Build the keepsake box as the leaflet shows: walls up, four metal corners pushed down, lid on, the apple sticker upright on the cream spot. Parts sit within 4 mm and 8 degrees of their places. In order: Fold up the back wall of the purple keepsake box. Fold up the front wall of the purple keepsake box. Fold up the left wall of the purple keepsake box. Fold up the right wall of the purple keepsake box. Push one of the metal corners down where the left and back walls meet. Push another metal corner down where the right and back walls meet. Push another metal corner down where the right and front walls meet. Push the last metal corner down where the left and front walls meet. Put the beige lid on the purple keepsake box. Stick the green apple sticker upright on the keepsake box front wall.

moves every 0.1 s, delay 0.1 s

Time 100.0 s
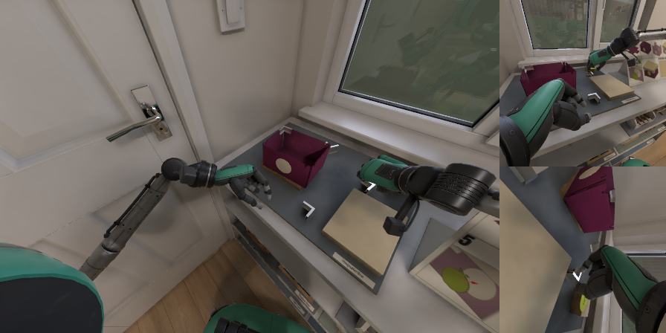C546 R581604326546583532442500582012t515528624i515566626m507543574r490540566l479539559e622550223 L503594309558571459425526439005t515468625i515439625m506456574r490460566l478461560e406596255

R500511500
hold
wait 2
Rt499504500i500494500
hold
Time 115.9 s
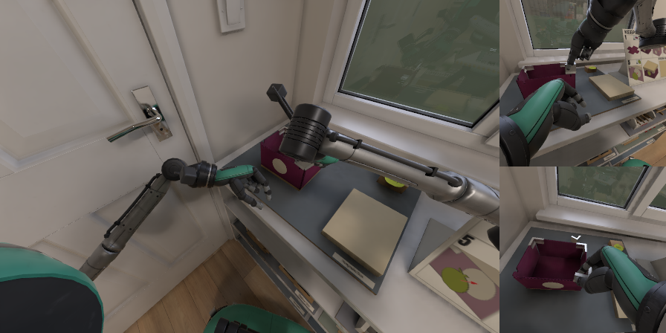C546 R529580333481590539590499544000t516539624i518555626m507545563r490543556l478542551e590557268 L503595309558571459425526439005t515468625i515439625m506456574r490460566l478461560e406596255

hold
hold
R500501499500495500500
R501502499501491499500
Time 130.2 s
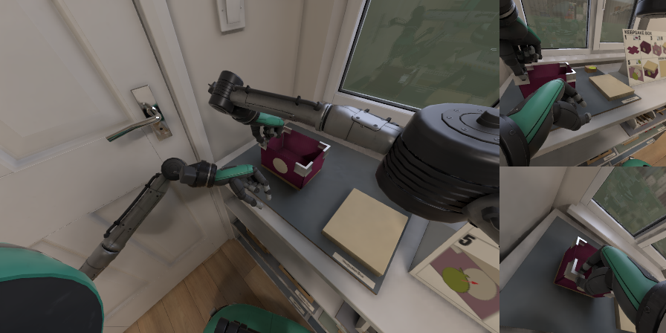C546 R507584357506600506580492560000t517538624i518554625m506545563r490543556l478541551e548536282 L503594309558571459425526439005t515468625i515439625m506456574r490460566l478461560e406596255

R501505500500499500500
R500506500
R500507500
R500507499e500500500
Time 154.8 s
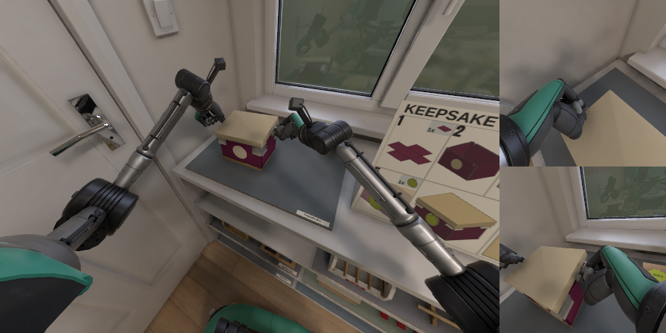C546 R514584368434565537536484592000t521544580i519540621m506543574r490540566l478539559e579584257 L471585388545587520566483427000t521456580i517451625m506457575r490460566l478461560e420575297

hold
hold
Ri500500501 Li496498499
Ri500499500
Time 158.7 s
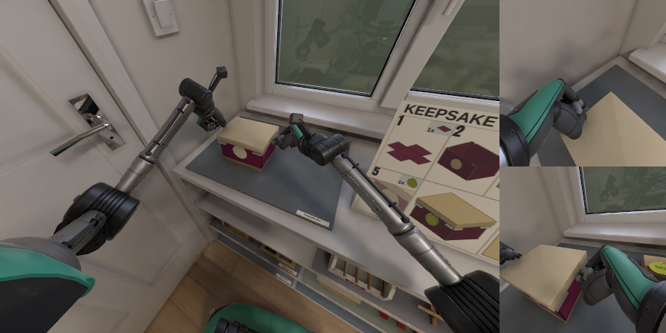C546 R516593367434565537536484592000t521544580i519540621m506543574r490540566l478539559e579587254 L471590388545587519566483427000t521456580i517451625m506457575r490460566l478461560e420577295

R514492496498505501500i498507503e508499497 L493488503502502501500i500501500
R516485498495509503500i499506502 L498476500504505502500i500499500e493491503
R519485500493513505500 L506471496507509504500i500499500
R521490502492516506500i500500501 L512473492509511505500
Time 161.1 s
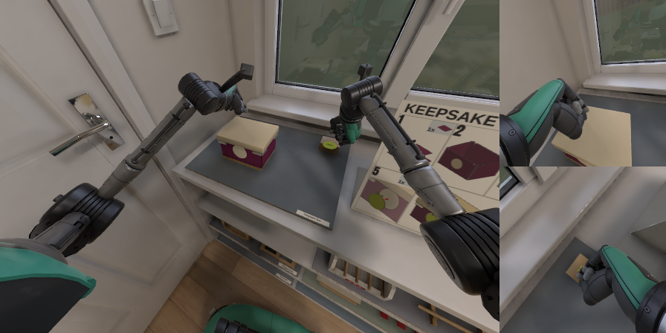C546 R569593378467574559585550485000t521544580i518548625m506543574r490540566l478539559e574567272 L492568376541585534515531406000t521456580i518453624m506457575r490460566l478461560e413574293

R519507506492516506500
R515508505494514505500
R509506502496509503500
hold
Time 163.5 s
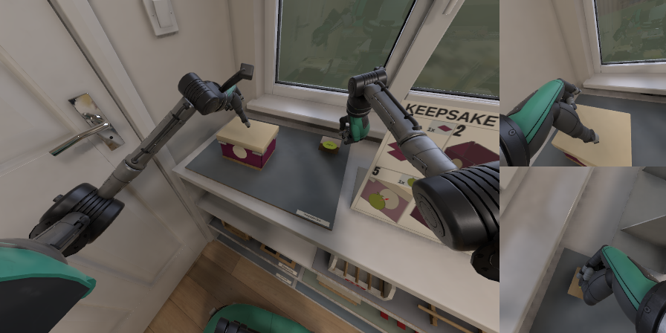C546 R578597380475578557573554458000t521544580i518548625m506543574r490540566l478539559e567552279 L492569376541585534515531406067t515509624i515398625m506457575r490460566l478461560e413574293

hold
L513501498503504502500t500499500i500502500
L526504495506508504500t500493501i500507501
L538507493509512505500t500488501i500512501e511504503
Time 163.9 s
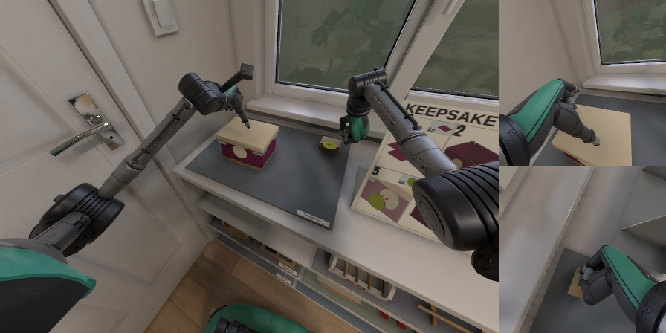C546 R578597380475578557573554458000t521544580i518548625m506543574r490540566l478539559e567552279 L493569376541585535514532406071t515512623i515395624m506457575r490460566l479461560e413575293

L542508493511513505500t500485501i500514501e513504503
L545509493512514506500t500487500i500514500e515505504
L545510492511514506500t500487500i500513500
L546513492511514506500t500486500i500513500
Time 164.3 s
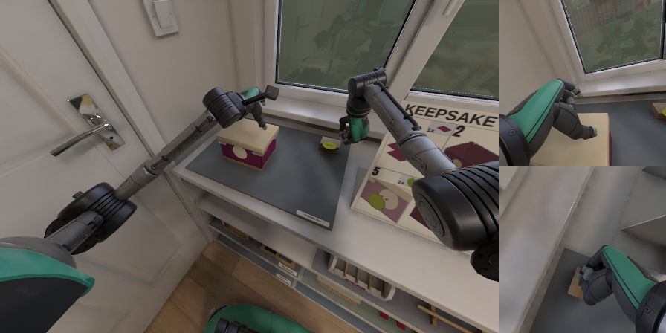C546 R578597380475578557573554458000t521544580i518548625m506543574r490540566l478539559e567552279 L509572374541583539495545411047t516496624i515412625m506457575r490460566l479461560e419576295

L546514494511514505500t500487500i500513500
L545518494510513505500t500489500i500512500
L542520495510512504500t500491500i500511500
L541522496509511504500t500491500i500504500
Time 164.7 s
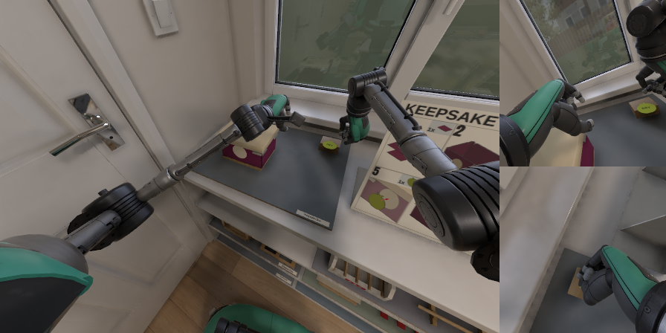C546 R578597380475578557573554458000t521544580i518548625m506543574r490540566l478539559e567552279 L528577371542580543474556421023t515480624i516428625m506457574r490460566l479461560e427579296

L539524497508511504500t500492500i500505500e521504502
L538524497508510504500t500496500e522502502
L537525497508509504500t500499500i500502500
L538525497507509503500t500494498i500506498m500500499r500500499l500499499
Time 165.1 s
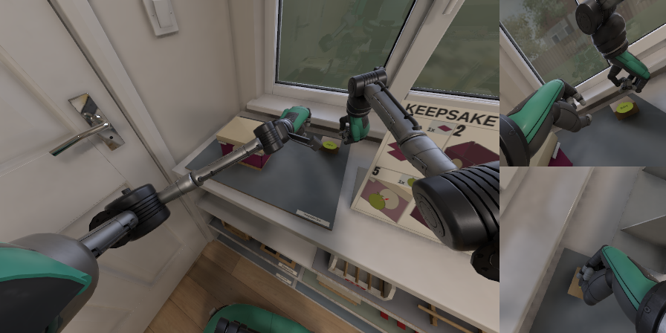C546 R578597380475578557573554458000t521544580i518548625m506543574r490540566l478539559e567552279 L544586370544577546460563433010t515471625i516435625m506457574r490460566l479461560e436581297

L537525497507509503500t500498499i500502499r500499500
L530525498506508502500t500494499i500506499m500500499r500500499
L522524497504505502500t500491498i501509498m500500497r500500497l501500497
L511516498t501489497i502511497r500500497l501499497
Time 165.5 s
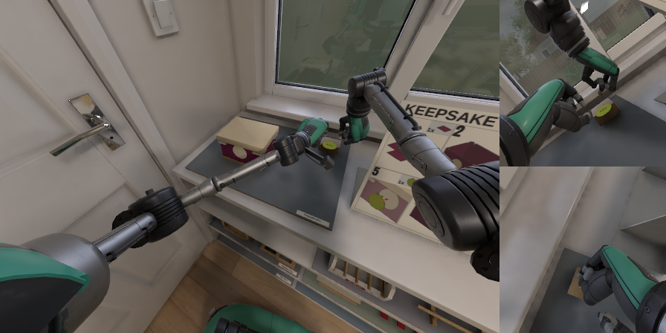C546 R578597380475578557573554458000t521544580i518548625m506543574r490540566l478539559e567552279 L559596369546575548449567445005t516467623i516439624m506457573r490460565l478461559e447583296

Lt499505502i499494502m500500502r500500502l500500501
Lm500500502r500500502l500500502
Lt499509502m500500502r500500502
Lm500500501r500500501l500500501
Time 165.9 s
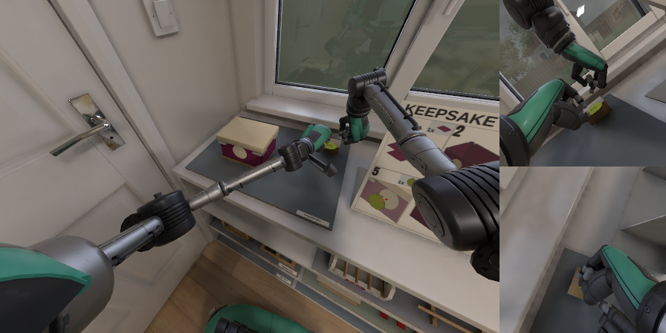C546 R578597380475578557573554458000t521544580i518548625m506543574r490540566l478539559e567552279 L562600368546574548448567447003t515466624i516439625m506457573r490460565l478460558e450584295

hold
hold
L499499501
hold
hold
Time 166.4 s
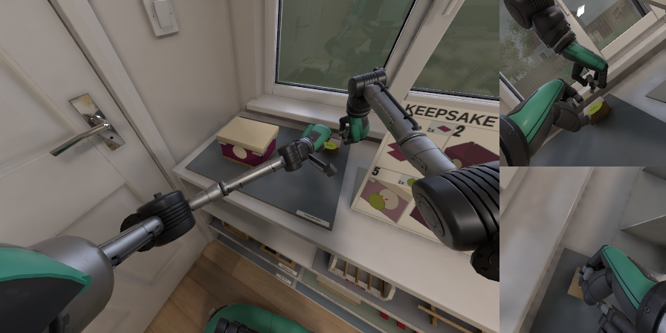C546 R578597380475578557573554458000t521544580i518548625m506543574r490540566l478539559e567552279 L561600368547574548448567447008t515470624i515437626m506457574r490460566l478460559e450584295

hold
R502509499501500501500 L500508500502500498500
R503517499501500502500 L500516501503500497500
R503520499 L502517502
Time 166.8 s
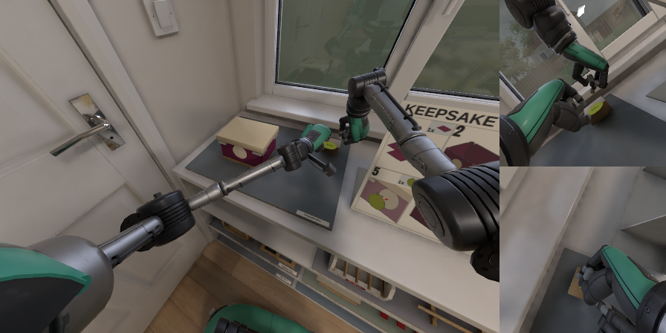C546 R578598380475578557573554458000t521544580i518548625m506543574r490540566l478539559e567553279 L561601369547573549449568448008t515470624i515437626m506457574r490460566l478460559e450585295

R501513500 L504508504
R500507500 L505502506
Ri499502501 L506500506
L505499505
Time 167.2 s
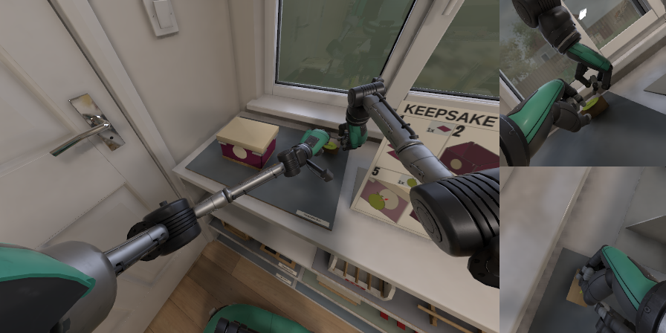C546 R579604380473577557572555459000t521544580i518545624m506543574r490540566l478539559e567555278 L563605370549572550450570449008t515470624i515437626m506457574r490460566l478460559e453587292

R499502500i499504501 L502499503
L501498501
Ri499504501
Ri498507502
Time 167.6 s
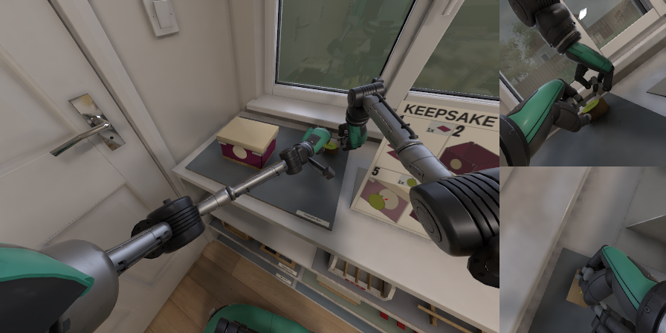C546 R579604380473577558572555459000t521544580i518544623m506543574r490540566l478539559e567555278 L564605372548572550450570449008t515470624i515437626m506457574r490460566l478460559e455586293

Ri498508503
hold
Ri499506502 Lt500495500i500506500
Ri498507502
Li501507499
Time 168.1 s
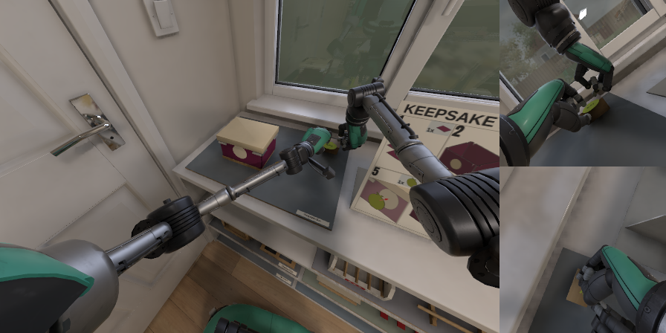C546 R579604380473577558572555459000t521544580i518546624m506543574r490540566l478539559e567555278 L564605372548572550450570449006t515469624i515438626m506457574r490460566l478460559e455586293

Ri498508502 Lt500496500i501507499
Lt500496500i501506500
Lt500496500
Lt500495500i500500499
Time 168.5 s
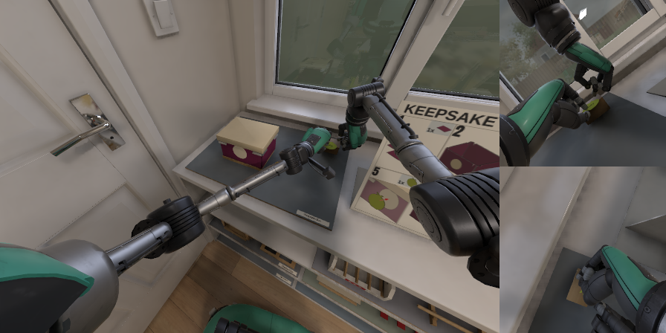C546 R579604381473577558572556459000t521544580i518545624m506543574r490540566l478539559e567555278 L564605372548572550450570449000t515463624i516446626m506457574r490460566l478460559e455586293

Lt500495500
Ri498509503 L501499501t501496498i501506498
L501497502t501491496i502511496m500500498r500500498l501500498
L502495502t502486494i503515494m500500497r500500497
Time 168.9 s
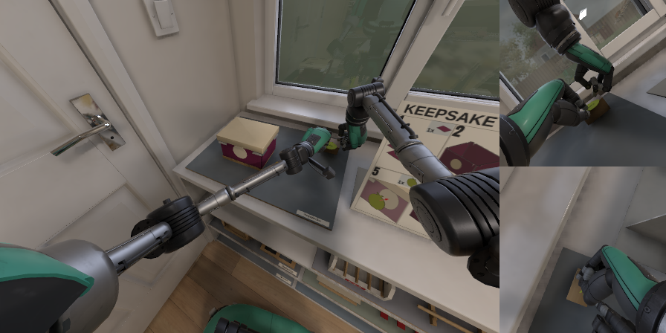C546 R579604381473577558572556459000t521544580i518545624m506543574r490540566l478539559e567555278 L564605372549572550450570449000t515462625i517448626m506457574r490460566l478460559e455586293

Ri498510503 L502494501t501484494m500500497r500500497l501500497
L502494500t501483494m500500497r500500497
Ri498511503 L501493499i500510496m500500497r500500497l501500498
L501492499i500511495m500500497r500500497l501499498
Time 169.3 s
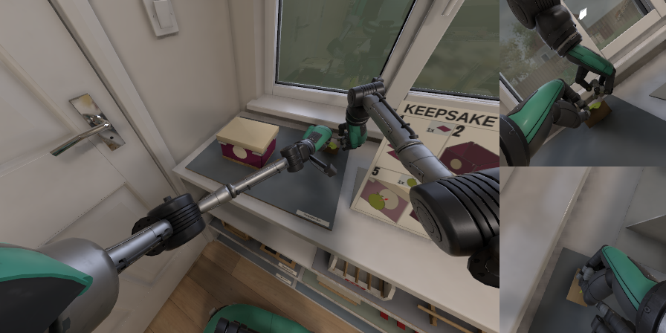C546 R579604380473577558572556459000t521544580i517546624m506543574r490540566l478539559e567555278 L565603372548572550450569449000t516462624i520451625m506457571r490460563l479460556e456585294

L501490499t501485494i500512495m500500497r500500497l500500498
Ri498511503 L501487498m500500497l500500498
L501484498i499511495m500500497r500499497l500500498
Ri498512503 L500480498t502482493i499509496m500500497l500499498e494492508
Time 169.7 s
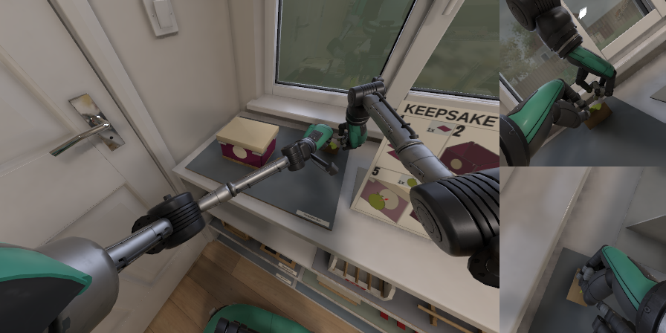C546 R579604380473577558572556459000t521544580i517546624m506543574r490540566l478539559e567555278 L565602372548572550450569448000t515463625i520453625m506457567r490460559l479460554e455584294

L499476498t503480493i500505498e492490510
L497487500500500500500t501491497i500501499m500499499r500499499l500499499e494493507
Ri498511503 Lt503494499i500501500m500499501r499499500l500500501
Lt504493499i501504499r499499501
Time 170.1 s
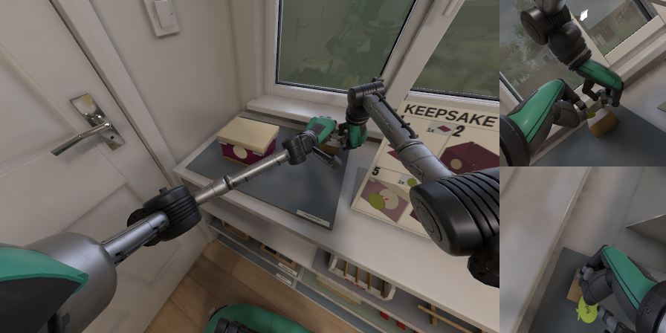C546 R579603381473577558572556459000t521544580i517547624m506543574r490540566l478539559e567555278 L565595372549572550450570449000t512460623i518455624m506456564r490459557l478459552e454582297

Ri498512503 Li500502499
Li501504499
Ri498511503 Lt505490498
Li501506498
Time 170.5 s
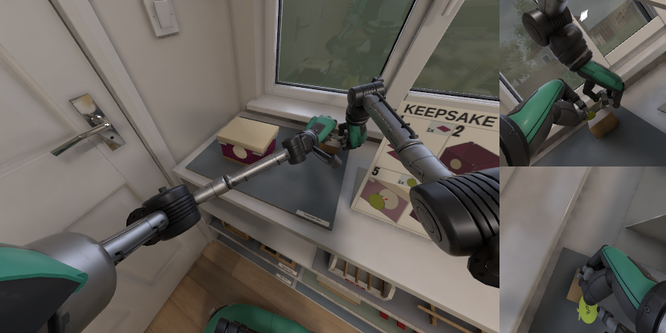C546 R579603381473577558572556459000t521544580i517547624m506543574r490540566l478539559e567555278 L565594372549572550450570449000t511461624i518453624m506456565r490458558l478459553e453581297

L501500501i500506498m500500501r500500501l501500501
L501501501t505490497m500500502
Lr500500501
Lt506489497r500500501
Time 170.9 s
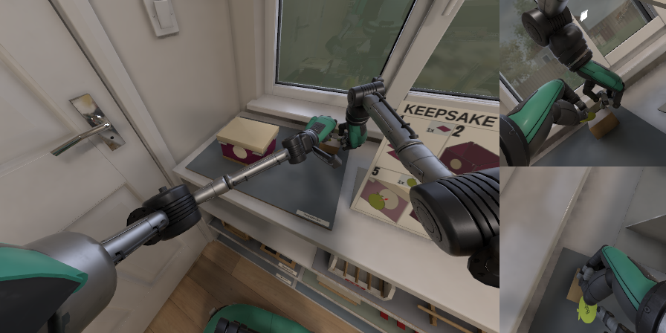C546 R579603381473577558572556459000t521544580i517547624m506543574r490540566l478539559e567555278 L565594372549572550450570449000t510461625i518455624m506456566r490458559l479459554e454581297

Ll500501501
Lm500501501
Ri498510503
hold
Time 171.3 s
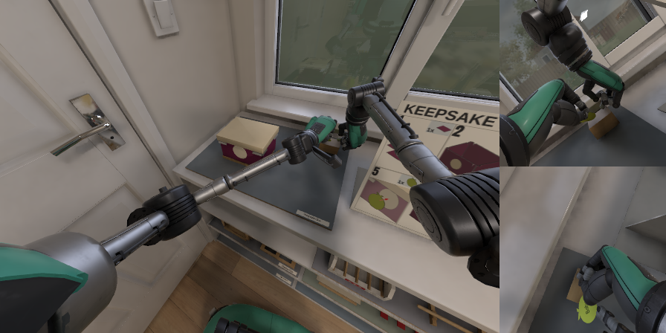C546 R579603381473577558572556459000t521544580i517547624m506543574r490540566l478539559e567555278 L565595372549572550450570449000t510461625i518455623m506456568r490458560l478460555e454581297

Ri498511503
Ri498512503
hold
Ri498511503
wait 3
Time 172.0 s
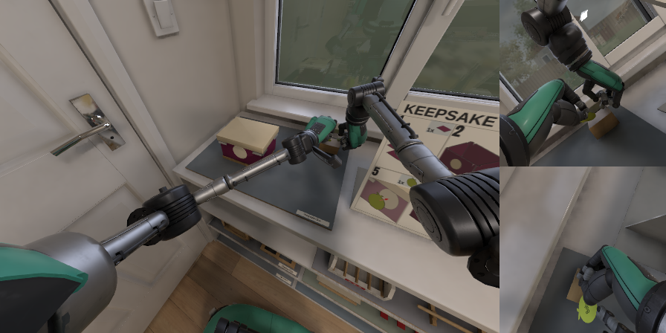C546 R579603381473577558572556459000t521544580i517548624m506543574r490540566l478539559e567555278 L565595372549572550450570449000t510461625i518455623m506457568r490458560l478460555e454581297

Ri498510503 L500500501
hold
Ri498511503
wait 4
Ri498510502
hold
Ri498512503
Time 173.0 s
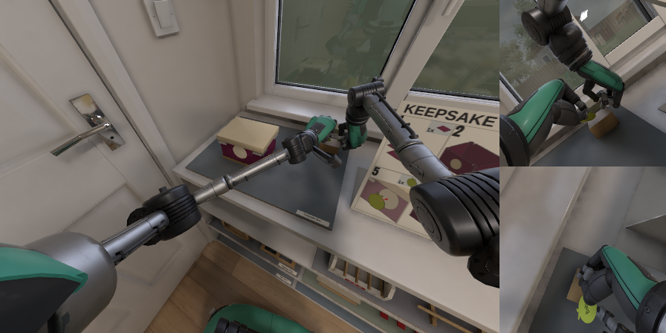C546 R579603381473577558572556459000t521544580i517548624m506543574r490540566l478539559e567555278 L565595372549572550450570449000t510461625i518455623m506457568r490458560l478460555e454581297

Ri498509503
Ri498508502
Ri499506502
Ri499505502
Ri499504502
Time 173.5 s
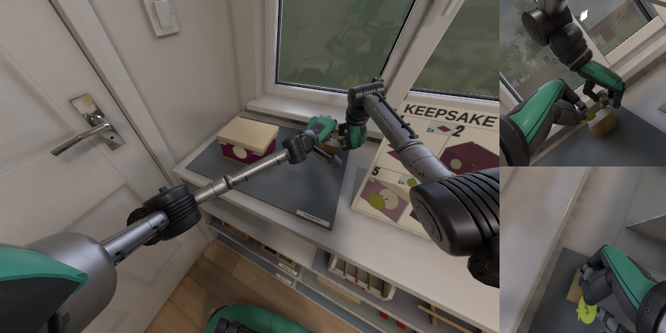C546 R579604380473577558572556459000t521544580i517548624m506543574r490540566l478539559e567555278 L565595372549572550450570449000t510461625i518455623m506457568r490458560l478460555e454581297

Ri499504501
hold
hold
Ri499506502
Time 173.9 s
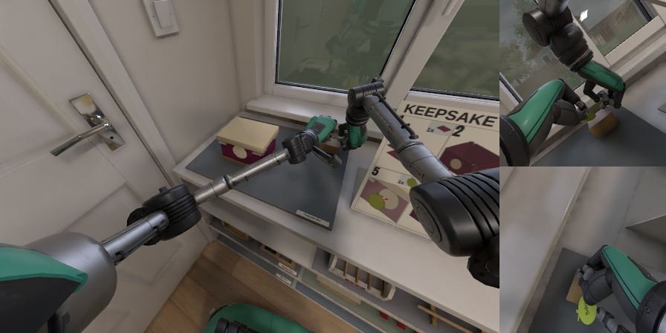C546 R579604380473577558572555459000t521544580i518546623m506543574r490540566l478539559e567555278 L565595372549572550450570449000t510461625i518455623m506457568r490458560l478460555e454581297

Ri500501501
Ri500500501
Ri500499500
hold
Ri500499499
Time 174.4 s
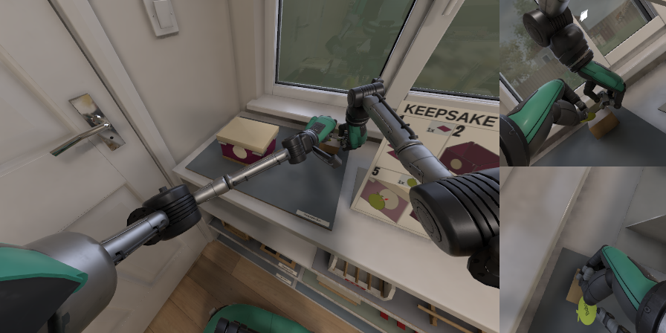C546 R579604380473577557572555459000t521544580i518544623m506543574r490540566l478539559e567555278 L565595372549572550450570449000t510461625i518455623m506457568r490458560l478460555e453581297

Ri500499500
hold
Ri500501500
hold
Ri499504502
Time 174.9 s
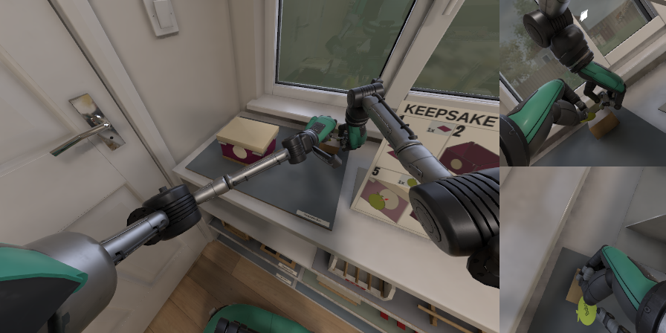C546 R579605380473578557572555459000t521544580i518542622m506543574r490540566l478539559e567555278 L565595372549572550450570449000t510461625i518455623m506457568r490458560l478460555e453581297

Ri499505502
hold
hold
Ri499503501
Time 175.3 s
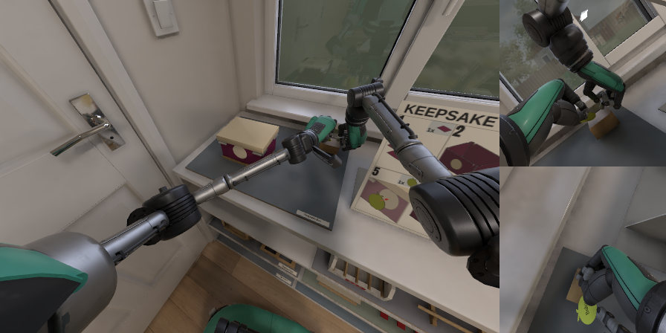C546 R579604380473577557572555459000t521544580i518544623m506543574r490540566l478539559e567555278 L565595372549572550450570449000t510461625i518455623m506457568r490458560l478460555e454581297

hold
Ri499504501
Ri499505502
hold
hold
Ri499507502
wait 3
Ri499508502
hold
hold
Ri498509503
hold
Ri498509503
Ri498511503
hold
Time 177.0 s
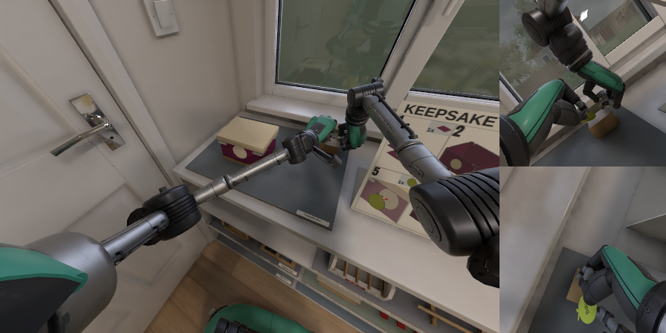C546 R579604380473577558572556459000t521544580i518545624m506543574r490540566l478539559e567555278 L565595372549572550450570449000t510461625i518455623m506457568r490458560l478460555e454581297

Ri498511503
Ri498512504
Ri498513504
Ri498512503
Ri498511503
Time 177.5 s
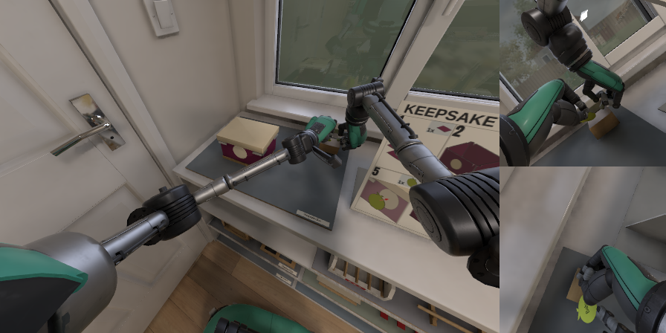C546 R579604381473577558572556459000t521544580i517547624m506543574r490540566l478539559e567555278 L565595372549572550450570449000t510461625i518455623m506457568r490458560l478460555e454581297

Ri498512503
Ri497514504
Ri498510503
hold
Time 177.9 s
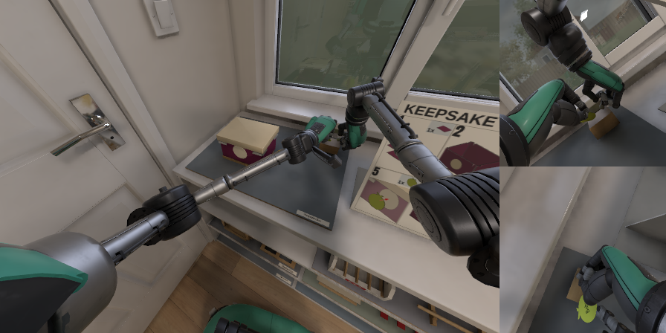C546 R578603381473577558572556459000t521544580i517547624m506543574r490540566l478539559e567555278 L565595372549572550450570449000t510461625i518455623m506457568r490458560l478460555e454581297

hold
Ri498511503
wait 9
Ri498511502
Ri498510502
Ri498512503
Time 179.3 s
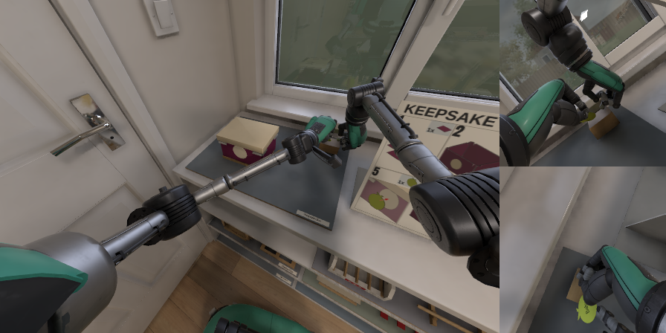C546 R579604381473577558572556459000t521544580i517547624m506543574r490540566l478539559e567555278 L565595372549572550450570449000t510461625i518455623m506457568r490458560l478460555e454581297

Ri499507503
Ri499506502
Ri499504502
Ri498508503
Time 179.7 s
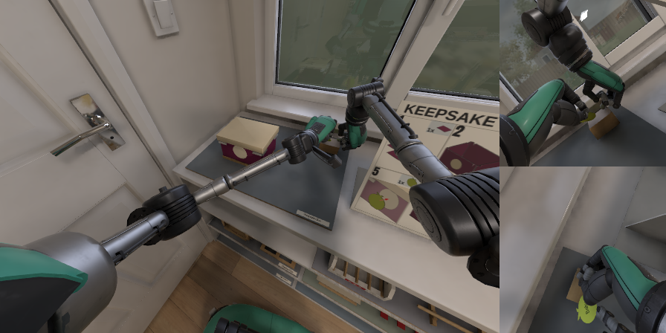C546 R579604381473577558572556459000t521544580i517547624m506543574r490540566l478539559e567555278 L565595372549572550450570449000t510461625i518455623m506457568r490458560l478460555e454581297

Ri499503501
hold
Ri500502501
Ri499505502
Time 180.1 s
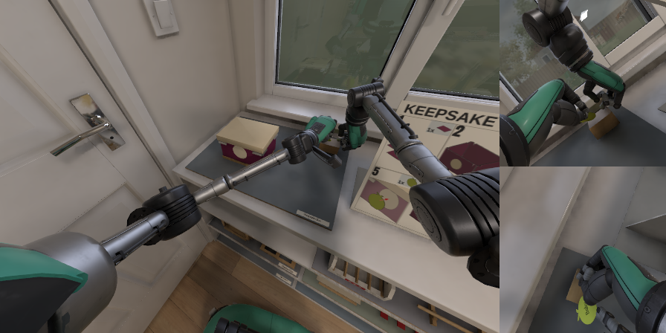C546 R579604380473577557572555459000t521544580i518545623m506543574r490540566l478539559e567555278 L565595372549572550450570449000t510461625i518455623m506457568r490458560l478460555e454581297

Ri499503501
Ri500501500
Ri500502501
hold
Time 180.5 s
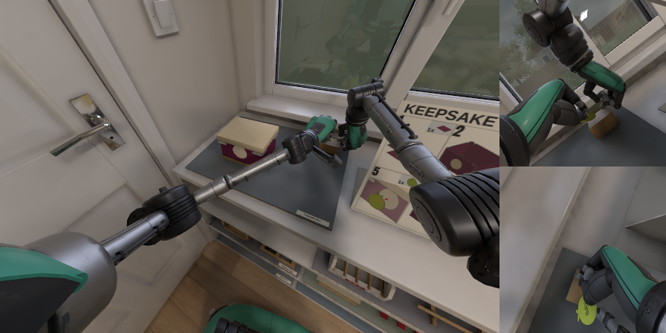C546 R579604380473577557572555459000t521544580i518544623m506543574r490540566l478539559e567555278 L565595372549572550450570449000t510461625i518455623m506457568r490458560l478460555e453581297

Ri500501501
Ri499500500
hold
Ri500501500
Ri499502500
